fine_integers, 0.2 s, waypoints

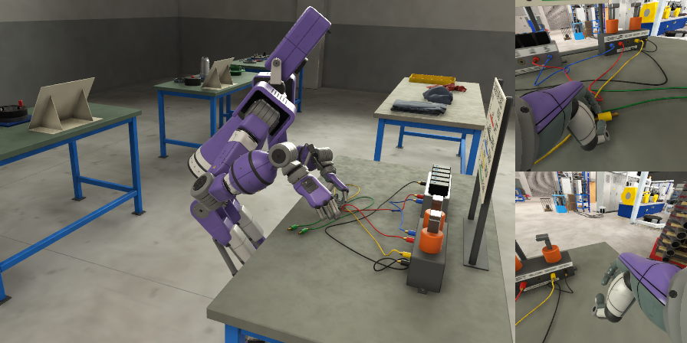R 314 -497 178, 43 26 -87, 51 -86 0, 10, tips 18 29 106, 18 65 108, 6 43 74, -10 40 66. L 340 -46 -4, -18 -44 -88, -93 38 0, 3, tips 18 -33 106, 19 -59 107, 7 -44 72, -10 -41 65. Base. Camera 250 -1674 739, -12 93 -35, 99 14 3
31352,-49739,17755,-28032,-7676,-7516,1022,1756,2913,10644,1760,6529,10813,620,4340,7389,-979,3989,6587,33994,-4573,-369,15139,-22470,3792,316,1786,-3319,10584,1889,-5870,10691,664,-4401,7219,-1003,-4052,6458,0,0,0

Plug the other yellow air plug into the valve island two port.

31354,-49729,17760,-28033,-7676,-7516,1023,1779,2869,10647,1757,6514,10803,618,4350,7409,-982,4035,6538,33892,-4522,-533,15144,-22447,3722,0,1984,-5007,9688,2143,-4339,9837,664,-4398,6935,-1003,-4052,6161,-1,6,0
